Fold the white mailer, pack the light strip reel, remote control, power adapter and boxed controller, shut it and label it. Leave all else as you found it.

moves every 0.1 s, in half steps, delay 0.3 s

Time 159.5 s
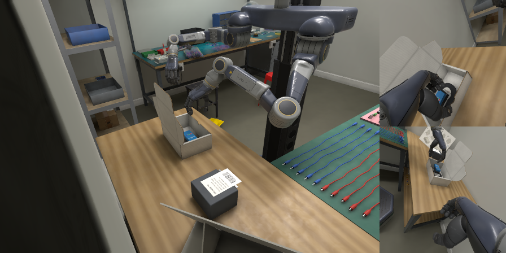C532 R472619569508600498482499402051t515514624i521579626m504580625r487580622l473581610e537569633 L502621475501600500600499495048t515485625i521421625m504422625r487421622l472419610e579601422

R474480432490522485500t500506500i500495500m500495500r500495500l500492500 L507452427521486502500t500494500i500505500m500505500r500506499l500508500
R471476416489526483500i500495500m500495500r500495500l500491500e445492476 L510444410527484504500i500505500m500505500
R470478419491528482500t500504500i500494500m500495500r500495500l500497500e447484475 L511446411525484505500t500495500i500505500m500505500r500505500l500503499
R470478423489528483500t500504500i500495500m500495500r500495500l500498500e447490471 L511446416524484503500t500499500i500501500m500501500r500504500l500502499
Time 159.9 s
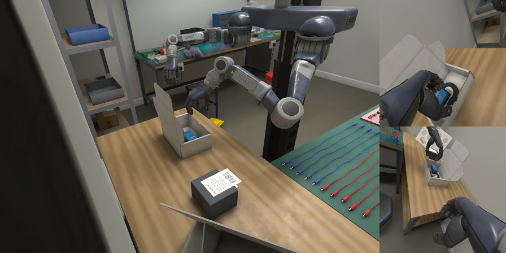C532 R470618564512599495477498403048t515516624i521578626m504579625r487579622l473581610e535569632 L502618470500600505600500498045t515483625i521422626m504423625r487422622l472419610e581601421

R470478423489526483500m500496500e451492471 L509446417524484503500t501493498i500504499m500502499
R470478423489526483500t499500500m500499500e452492468 L506450414524482503500t500498500i500502500m500501500
R470480423489528483500t500505499i500496499m500498499e453494466 L502456411526482502500t501493498i500505499m500503499
R472478422489528483500t500502500i500499500m500499500e455488465 L493464412527482504500t500501501i500501501m500501501
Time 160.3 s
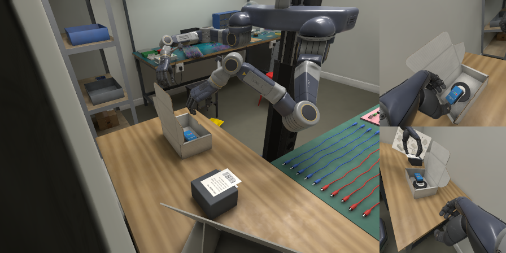C532 R463613546523596484457495410036t515521624i521571626m504572625r487572622l473574610e523567626 L503606452495597524599502511035t515478625i521427625m504428625r487429621l472426609e590602416

R472478422489526483500t500505499i500497499m500498499e456490462 L484478412527482504500t500496500i500502500m500501500
R472478422490526485500t500499500i500502500m499500500e457488459 L472492413527482504500t499503501i500499500
R472480422490528485500e462486461 L462506416527482504500
R471480425489528483500t500498501m500501501e460488457 L454522423527482504500
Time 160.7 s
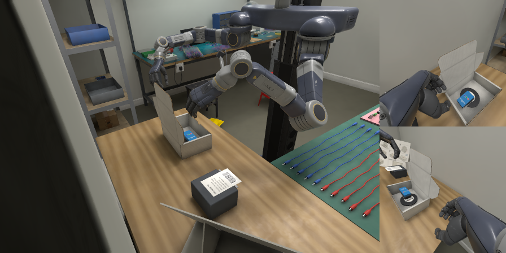C532 R456609528532590471439496421030t515524624i521568625m504570625r487571622l473573610e513565619 L502597433488590542597501525028t516474624i521431625m504430625r487429621l472427609e595600413

R473480424489526483500e462482452 L452528432524484503500
R472480422489528483500 L469520462513490503500t500501500
R474480428490526485500
R487486457494516492500 L503498501
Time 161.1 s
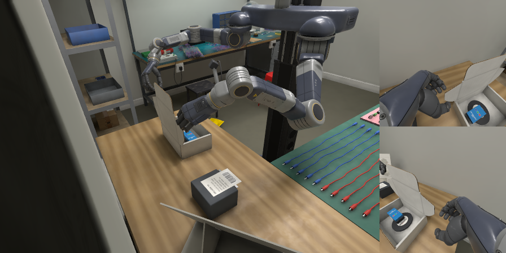C532 R449604510536583457424500436032t515524624i521570625m504570625r487571622l473573610e504562610 L492599415479579558593497537030t515476624i521430625m504431625r487429621l472427609e593599413

hold
hold
hold
hold
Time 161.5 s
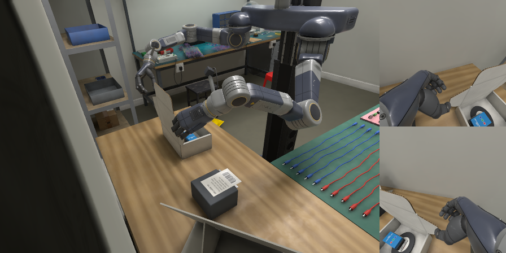C532 R444601497536577447415504448032t515524625i521570625m504570626r487571622l473573610e497558601 L489601412477577560592496540031t515476624i521430625m504431625r487429621l472427609e591598413

hold
L501498502
R504498498
L501498502
hold
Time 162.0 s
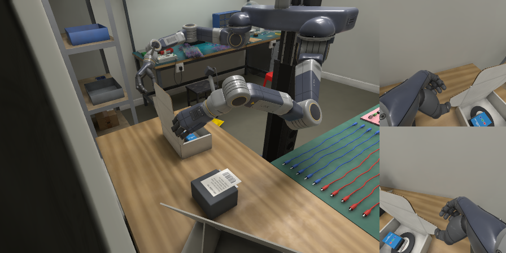C532 R445601498536577447415504448032t515524625i521570625m504570626r487571622l473573610e498558601 L489601412477577560592496540031t515476624i521430625m504431625r487429621l472427609e591598413

hold
R509516491t500503500i500497501m500497500r500497500l500497500 L497514515t500497500i500502500m500502500r500503500l501503500
R515532481t500506499i500499500m500498499 L490532528502500499500t500496499i500501500m500501500
R517536476499500498500t500502500i500498500m500498500e490512485 L485538532t500498500i500502500m500502500
R517536476499502498500m500499500e494506488 L485538532t501495499m500501500
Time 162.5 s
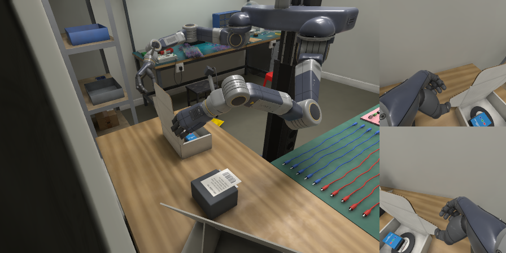C532 R445601497536577447415504448032t515524625i521570625m504570626r487571622l473573610e497558601 L489601412477577560592497540031t515476624i521430625m504431625r487429621l472427609e591598413

R518536477 L486538534501502502500t500500501
R516532478 L489534531t500496499i500502500m500501500
R509516487 L493518517500500500500t500502500i500500501m500500501
R507506496 Lt500502500
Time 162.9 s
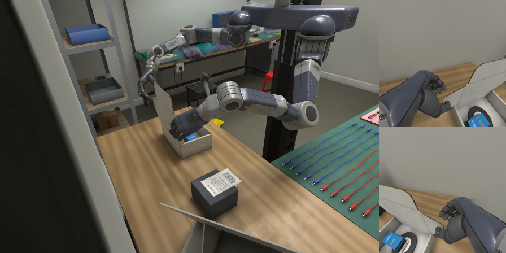C532 R448609493536576446415504448026t515527624i521568625m504568625r487568622l473570610e496560598 L486608419477577560592496540025t515473624i521432625m504432625r488432621l473430609e590602417

Li500499500
hold
Lm500500499
hold
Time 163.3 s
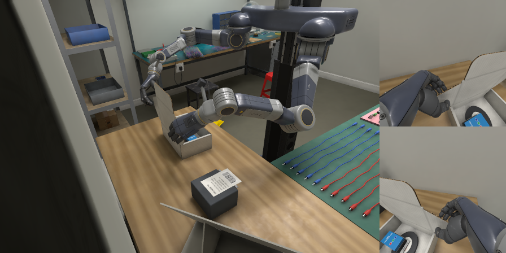C532 R450613489536576446415504448026t515527624i521568625m504568625r487568622l473570610e495562597 L483613423478576561592496539024t515472624i521433626m504433626r488432621l473430609e589606419

Rt500505500i500495500m500495500r500495500l500495500 Lt500496500i500505500m500506500r500504500l500504500
Lm500504500
Rt500505500i500495500m500495500r500494500l500494500 Lt500496500i500505500m500505500r500504500l500504500
Rt500505500i500495500m500495500r500494500l500494500 Lt500497500i500505500m500505500r500504500l500504500
Rt500504500i500495500m500495500r500494500l500494500 Lt500497500i500505500m500505500r500504500l500504500
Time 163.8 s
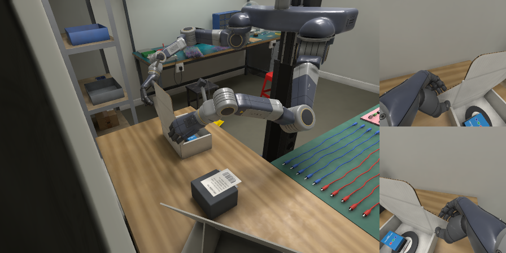C532 R450613490536576446415504448022t515529625i521565626m504565625r487565622l473568610e495562597 L483613423478576561592496539021t515472624i521435625m504436625r488435621l473432609e589606419

Rt500505500i500494500m500495500r500494500l500494500 Lt500497500i500505500m500505500r500504500l500504500
Rt500505500i500494500m500495500r500494500l500494500 Lt500497500i500506500m500505500r500504500l500504500
Rt500505500i500494500m500495500r500494500l500494500 Lt500496500i500506500m500505500r500504500l500504500
Rt500505500i500494500m500494500 Lt500496500i500506500m500505500r500504500l500504500
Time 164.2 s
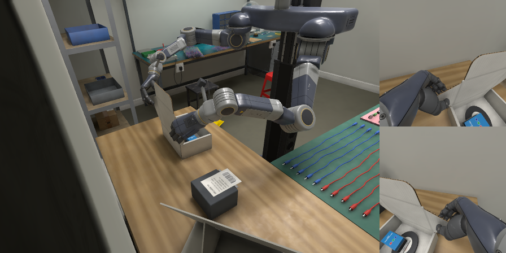C532 R450613490536576446415504448010t515535625i521559626m504559626r487558622l473560610e495562597 L483613423477576561592496539011t515467624i521441626m504442625r488440621l473437609e589606419

Rt500507497i499495498m500498499r500495500l500495499 Lt500496501m500504500r500504500l500504500
Rt502524489i499487494m500495497 Lt500499500m500501500r500505500l500505500
Rt505539477i498480489m501491494r501494497 Lt501484494i499510496m500504498r500508500l500508500
Rt506542474i498478488m501490494r502494497 Lt504468484i498518491m501508495
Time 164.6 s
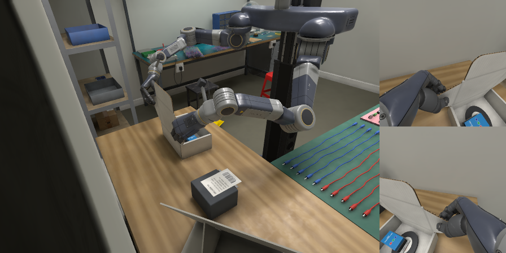C532 R450613490536576446415504448000t515538625i521553626m504553626r487552622l473553610e495562597 L484613423477576561592496539001t515464624i521447626m504447626r487445621l473442609e589606419

Ri497476487m501489494r502492496l500499500 Lt506459474i497525486m501512492
Lt506461475m501511493r502507497
R503498501r501493497 Lt506461476i498527486m502512494r502507496
Re499514498 Le498498501
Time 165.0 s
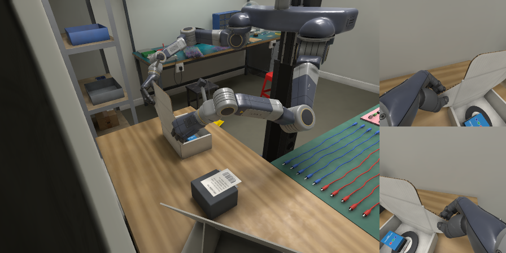C532 R450613489536576446415504448000t516541624i521553625m505552625r487551622l473550609e495562597 L483613423478576561592496539000t516461624i521448626m504449625r487450622l472450609e589606419

Re503540501 Lt505461476r501506497
Re504558498 Lr501505497
Re504562494
Re507566492
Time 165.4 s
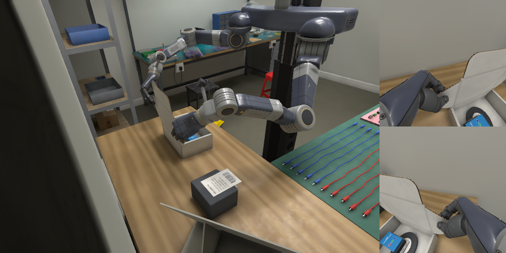C532 R450613489536576446415504448000t516541624i521553625m506552624r487549622l473550609e495563597 L484613423477576561592496539000t516460623i521448626m505450625r488452621l472451609e589606419

Re509566487
Re511568481
Re511566477
Rt505540475m499490495r502493496e512564471
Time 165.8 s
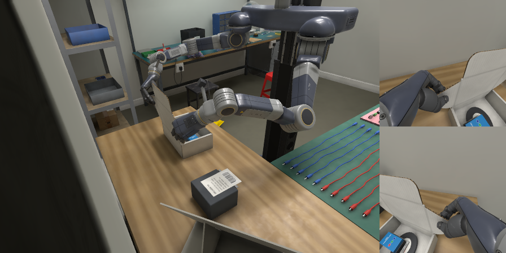C532 R450613490536576446415504448000t516541624i521553625m506552624r487549622l473550609e497577597 L483613423477576561592496539000t516460623i521448626m505450625r488451621l472451609e589605419

Re512560467
Re512556462
Re515552459
Re515548454
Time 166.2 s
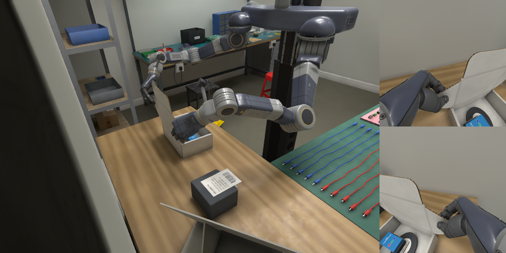C532 R450613490536576446415504448000t516541624i521553625m506552625r488549622l473550609e500591593 L483613423477576561592496539000t516460623i521448626m505450625r488451621l472451609e589605419

Re514544452
R502498499e513540451
Re513536451
Re514530448
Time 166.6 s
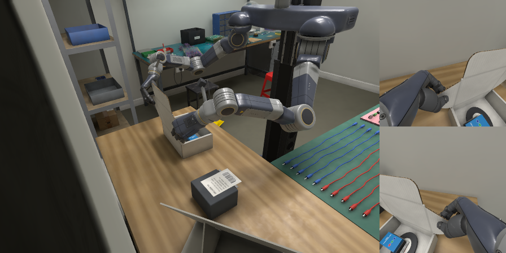C532 R450613490536576446415504448000t516541624i521553625m506552625r488549622l473550609e503604584 L483613423477576561592496539000t516460623i521448626m505450625r488452621l472451609e589605419

Re514526448
R503498501e514522448
Re514520448
Re513514446
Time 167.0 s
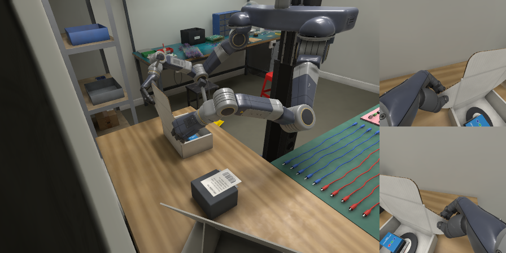C532 R450613489536576446415504448000t516541624i521553625m506552625r488549622l473550609e507612574 L483613423477576561592496539000t516460623i521448626m505450625r488452621l472451609e589605419

Re511510447
Re512508449
Re511504447
Re511502447
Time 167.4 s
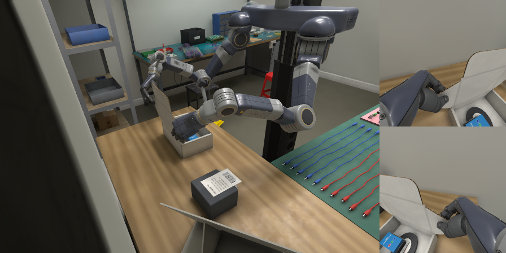C532 R450613489536576446415504448000t516541624i521553625m506552625r488549621l473550609e511617562 L483613423477576561592496539000t516460623i521448626m505450625r488452621l472451609e589605419

Re509498448
Re510496450
R504496503500506500500e515498454 L504498503500496500500
R510496506500520500500e527512473 L510498506499482498500
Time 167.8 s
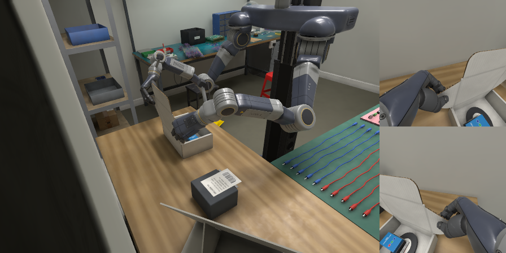C532 R450613489536576446415504448000t516541624i521553625m506552625r488549621l473550609e514619551 L483613423477576561592496539000t516460623i521448626m505450625r488452621l472451609e589605419

R517498507503532501500 L516498510499468498500
R519496506503536501500 L517496511497462499500t504461477m500511494
R519496506503536501500 L516498514497462499500
R518498504500538500500 L514498513499464498500e513518512
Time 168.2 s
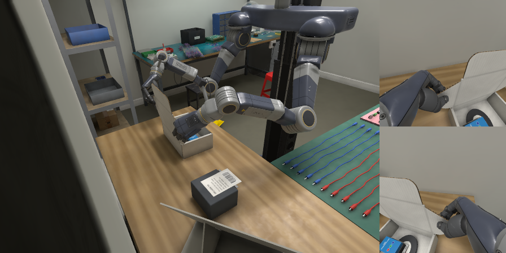C532 R450613490531576443410504457000t516541624i521553625m506552625r488549622l473550609e518620542 L484613423472576558588495548000t516460623i521449626m505450625r488451621l472451609e591607419

R519498502500538500500 L512498514499464498500e505514511
R518498500502538499500 L513498516499462498500e499514516
R518498500502538499500 L511498517500462500500e494514519
R520498499500536500500 L509498518500462500500
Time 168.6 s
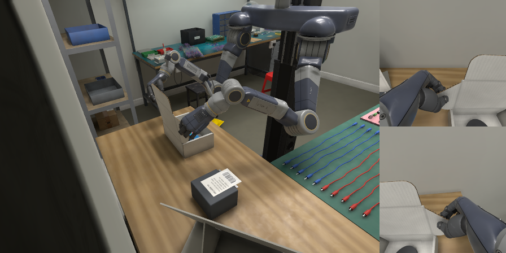C532 R454613491513577437401504485000t516541624i521553625m506552625r488550622l473550609e527626542 L487613425457577547571496571000t516461623i521449626m505449625r488450622l472451609e596613423

R519500497500536500500 L507500519499462498500
R518500495502538499500 L507500519499462498500
R518500495502538499500 L506500520502462499500
R517500494500538500500 L503500519502462499500
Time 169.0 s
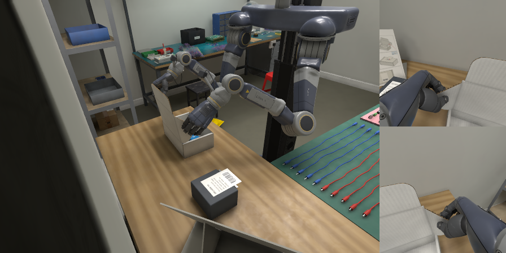C532 R457613491495578437401503513000t516541624i521553625m506552625r488550621l473550609e535629542 L489613428446578532547497588000t516461623i521449626m505449625r488450621l472451609e595616426

R517500494500538500500 L504500521499464498500
R516502492502538499500 L502502521499462498500e460488514
R516500492502538499500 L501500520499462498500
R515500490500538500500 L500500518499462498500
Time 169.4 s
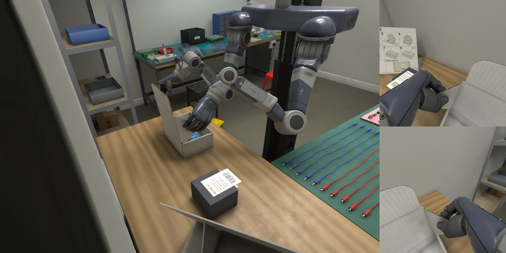C532 R460613490477578442409502540000t516541624i521553625m506552625r488550622l473550609e539630540 L490613431440578515521497598000t516461624i521449626m505449625r488450622l472451609e589617431

R513500491500534500500 L500500518502466499500
R507500496499518498500 L501500511502482499500
L500500504500494500500i497524487m500511494r501507496
L501500502
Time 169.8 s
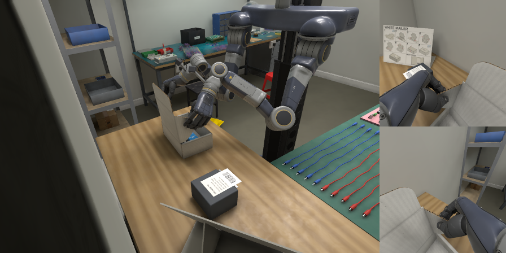C532 R462613488461579452423501564000t516541624i521552625m506552625r488550622l473550609e541629536 L490613434439579496493499600000t515461624i521450626m505449625r488450622l472451609e580614435

hold
Lm503509495
hold
hold
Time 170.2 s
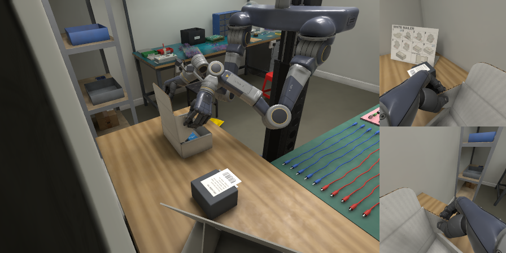C532 R463613488459579454426501568000t516541624i521552625m506552625r488550622l473550609e541628534 L490613435439579493487499599000t515461624i522450626m502450625r487450621l472451609e577613437

R498500501 L501502502m501511494
hold
hold
R515498495500492500500t504536480i498479489m499491495 L503500519502510499500t503464481i497522489m497512494r501506497
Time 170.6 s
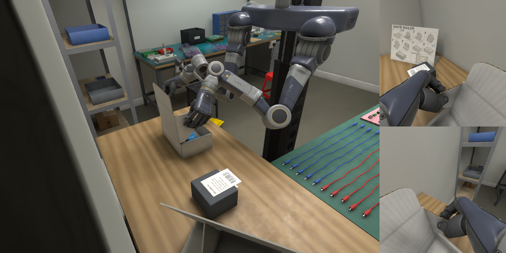C532 R463613488460579454426501568000t516540624i521552625m506552625r488551622l473550609e541628534 L490613434439579493487499599000t515461624i522450626m505449625r487449621l472451609e577613436

R529498487497482499500t502518493i499490496m499496498r501496498 L506498533502520499500t501482493i498510496m497505497r501503499
R533496485497474499500t500499500i500499500m501500500r500501500 L506496538501526502500t500501500i500501500m499500500r500499501
R530496485497470499500t499498500i500499499m501502500r499505501l500502500 L504496534501532502500t499502500i501500499m500498500r499495501l500498500e522510491
R525496483497466499500t498497500i500499499m501503500r499507502l500504500 L501498529503534501500t498503500i501501499m502497500r499494501l500496500e523508488
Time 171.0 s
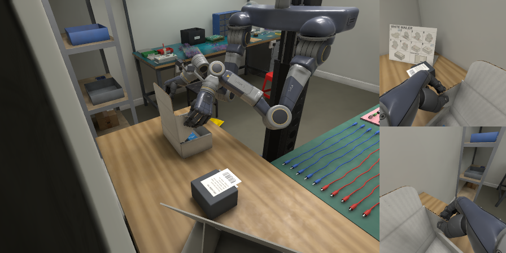C532 R464613487461579453424501565000t516541624i521554626m505552625r488548621l473550609e541629534 L490613436439579496492498600000t517461624i521448626m508449625r488452620l472451609e578614437

R520498481497466499500t498497500i500498498m501503500r500506501l499505500 L498498528503534501500t498502499i500499499m501496499r500494500l499495500e524508490
R518498477497466499500t497492499i500501497m500509499r500512500l499513500 L495498530502534504500t497507499i500495498m500490500r500491500l499487500e521506492
R518498477498466501500t497490499i500499496m499512500r501509499l500516500 L492498529502532504500t496510499i500489497m500489500r500486500l500485500
R516498483498476501500t496491499i501494496m499509500r500509500l501510500 L495498521501522502500t496509499i500492493m498491500r500490500l500488500
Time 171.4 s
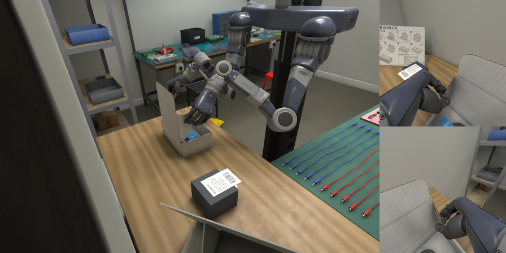C532 R469612485473579445412503548011t518535625i521567628m506555625r487553622l473552609e543631538 L491613442440579510512497599008t518467625i522441628m508447625r487447621l473448609e582616435

Rt499496500i501498497m499504500r500506500l501507500 L498498510t497505500i499493495m497495500r500493501l501493500
R502500499t500500501m499501500 Lt500498500
Rt501502501i500499500 Lt501496501i499500500m498499500
Li500504501l500499500
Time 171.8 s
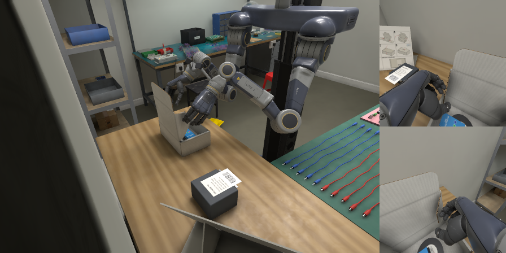C532 R472612481483578440405503531028t514525624i521568624m505567625r488564621l473567609e543631540 L490612446441578521530497595031t514477624i522428624m507434625r487434621l472433609e586617434

R497500515500494500500t500491499i500511501m500511500r500511500l500510500 L510498488500506500500t501511501i500491501m499487500r500488500l500487500
R487500540500486500500t500488500i500517501m500513500r500513500 L524500468502516499500t500512500i500489501
R480498557499478498500t500489500i500518501r500511500l500509500 L534500451503524501500i500489501r500490499l500490500
R478498558497474499500i499512500l500505500 L535498446501526502500i500499501
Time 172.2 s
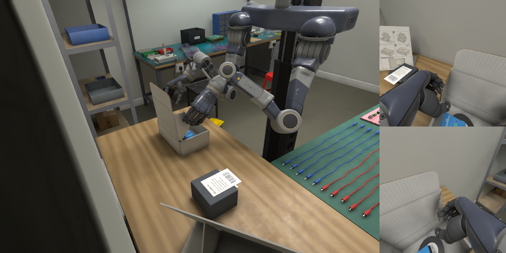C532 R472612481484578440405503530027t515526625i521567624m504567625r488568621l473570609e543631540 L490612446441578521531497595031t515475625i520425623m504432625r487432622l473430609e586617434

R472498546496472500500i500504500 L523498448501528502500i501504501m500499500r500498500
R462498531496468500500i500496501 L503498453504532503500i501505501e532492475
R455498518495466498500i500494501 L489498456505534504500e520482469
R456498511493464499500 L483498457505536506500i500502500
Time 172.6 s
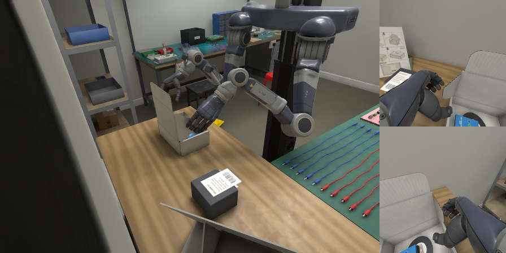C532 R468612493495578437401504513055t515514625i521587625m504580625r488581622l473582609e542632544 L497612436446578532547496588053t515486624i520415625m504420625r487420621l472417609e597620431

R458496510491464500500 L484496459505536506500
R459496512493466499500i500499500 L484496459505534506500
R462496508493466499500 L484498465505534504500
R469498500493466499500 L481498476505536504500
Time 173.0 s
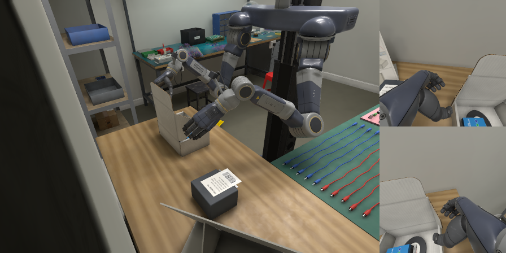C532 R459612496513574434401505486053t515513625i521581626m504580625r488581622l473582609e533629544 L494612427454574549569495572052t515487624i521419625m504420625r487419622l472417609e602618425

R477502489496466500500 L478500489505536504500
R489504479497464499500 L476504506502534504500
R497506472497464499500 L474506515501534502500
R501508470498466501500 L474506520500536500500
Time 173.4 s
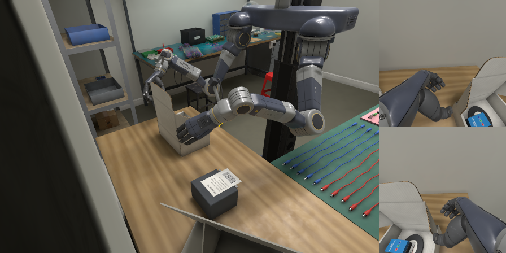C532 R451612497531571437408504460053t515513625i521581626m504580625r488581622l473582609e522623544 L491612420467571563586495551052t515487624i521420625m504420625r487419622l472417609e599611420

R504510469500468500500 L478508523501534502500
R513514469500472500500 L483514529501530502500
R522514469t500502500 L489516535
R530510467500508500500 L492510542500492500500e506516508
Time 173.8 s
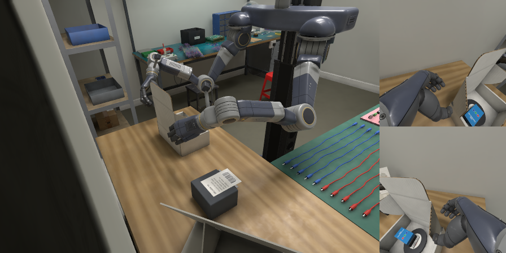C532 R451613491548570447423504436054t515512625i521581626m504580625r488581622l473582609e513616543 L485613424485570570597496525052t515487624i521420625m504420625r487419622l472417609e589604418

R533504468500524500500 L493506544499474498500
R531500468501532502500i500499500 L491500540497466499500t501500500
R522500473500526500500t501502499 L491498531498474501500
R511500486500512500500i501499500r500498500l500498500 L496498518501488502500t504498500
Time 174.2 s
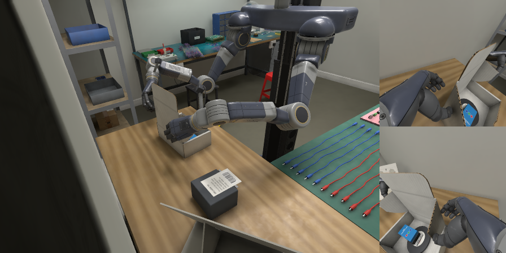C532 R455616484550570449426504433054t515512625i521581625m504580625r488581622l473582609e514616541 L482617432488570571598495521052t514487624i521420625m504420625r487419622l472417609e585603420

Rt501507500i500498500m500497500r500495500l500495500
Rt501511500i500495500m500497500r500501500l500501500 L499500503500498500500t504498500
R501498502t501509500m500497500r500499500l500499500 Lt504498500
Rt501506500m500497500l500495500
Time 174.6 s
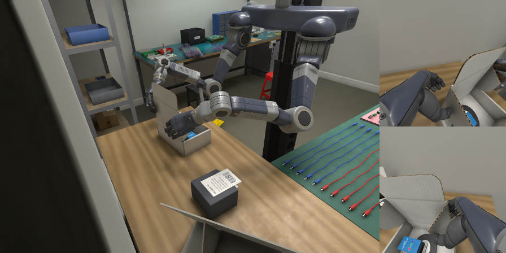C532 R459616479541570442417504445052t514514624i521581625m504580625r488580622l473581609e522622539 L480616436477570568593496535052t513487624i521420625m504420625r487419622l472417609e589608422

Rt501502500i500497500m500496500r500499500l500492500
Rm500496500
R504498500t500501500l500497500
Rt500501500i500499500 Lt503499501
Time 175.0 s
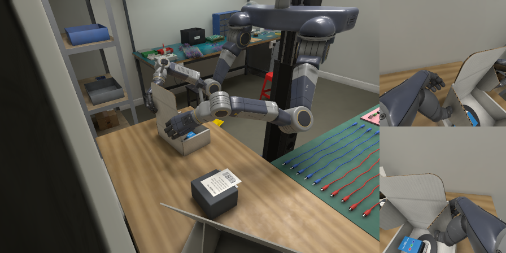C532 R458616479542570442417504445042t515520624i521577626m504578625r488579622l473577609e522622539 L480617436477570568593496536051t515486624i521420625m504420625r487419622l472417609e589609422

Rt501500500
R503498501i500501500
Rm500499500 Lt503499500
R504498500499502498500t501505499i500498499m500498499r500499500 L500498504t501495500i500504500m500504500r500504500l500504500
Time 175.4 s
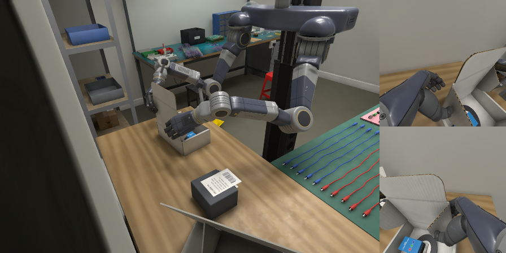C532 R458616479542570442417504445042t514519625i521575626m504576625r488579622l473573609e522622539 L480616436477570568593496536051t515487625i521420625m504420625r487419622l472417609e589609422

R510502493494504496500t502519496i500491498m500494499r500498500 L497502513505496502500t500488499i500512500m500512500r500512500l500512500
R513506486491508496500t504533489i500483496m500490497r500495499 L497506520511492503500i500512500m500512500r500512500l500512500
R512506485491508496500t505539483i499478494m500487496r500494499 L495506521512492505500t501488500i500512500m500512500r500513500l500512500
R511504486493506495500t504526488i499481494m500489496r500494499l500498500 L493504517509494504500t501489500i500510500m500505500l500505500
R505500488t503517493i500479493m500490498r500495500 L493502513t501489500i500505500m500505500r500506500l500505500
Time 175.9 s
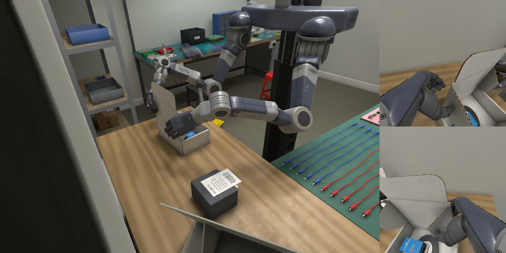C532 R459616478542568440416504446036t514524624i521574625m504575625r488578622l473573609e523622539 L480617437476569569593496537044t514483625i521425625m504425625r487424622l472423609e589609423

R503502489i500478492m501489498r500496500l500498500 L495502507t502499500m500502500r500505500l500505500
R502500490t503518492i499477492m501489498r500496500l500498500 L494504505t502494498i500502499m500502499r500505500l500506500
R502500490t503521490i499477491m501488497r500496500l500498500 L493502504
R503502489t503522489m500489496r500496500l500498500 L493500504t502492498i500504499m500503499r500504500l500505500
